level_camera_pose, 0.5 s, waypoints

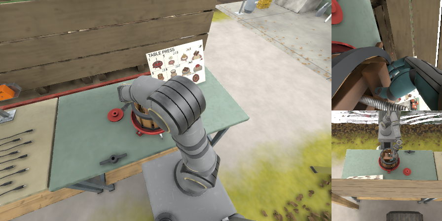R -107 547 473, 48 86 19, -37 1 93, 28, tips 14 19 104, 20 60 105, 5 60 105. Base. Camera 747, 0 82 57, 100 0 0
R473637368548586519463501593028t500500500i500500500m500500500 B500500500

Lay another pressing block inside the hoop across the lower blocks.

R473637368548586519463501593016t500499500
